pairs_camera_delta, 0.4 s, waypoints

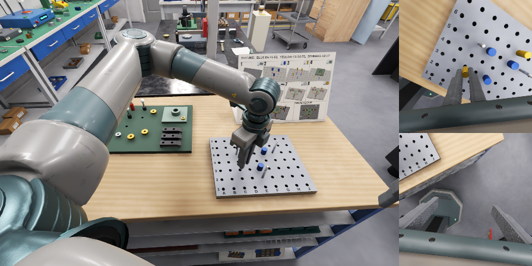R 429 158 336, 0 71 71, 86 36 -36, 128. L 147 97 610, 0 71 71, 74 -47 47, 14. Base. Head 31 45. Camera 574, 0 -71 -71

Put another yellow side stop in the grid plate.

R: position x=-1 y=-1 z=+0 rotation rx=+0.0 ry=+0.0 rz=+0.0 | L: position x=-2 y=+4 z=+5 rotation rx=+0.0 ry=+0.1 rz=+0.0 grip=-14 | base forward=+0 left=+0 turn_left=+0.0 | head pan=-0.2 tilt=+0.0
